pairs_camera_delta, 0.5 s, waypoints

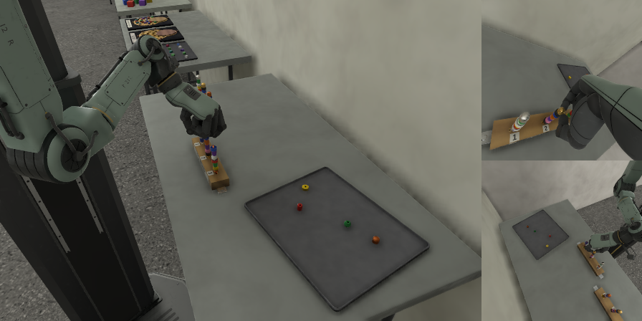R -97 -64 897, 3 79 61, 94 18 -29, 0, tips 18 42 128, 25 68 129, 8 54 76, -13 52 67. Base. Camera 594, -3 -79 -61

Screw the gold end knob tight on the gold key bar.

position x=-1 y=-4 z=+2 rotation rx=-0.4 ry=+8.1 rz=+6.1 grip=+1 thumb thumb_x=+9 thumb_y=+17 thumb_z=-9 index index_x=+3 index_y=-15 index_z=-8 middle middle_x=+0 middle_y=+0 middle_z=+1 ring ring_x=+0 ring_y=-1 ring_z=+0 | base forward=+0 left=+0 turn_left=+0.0
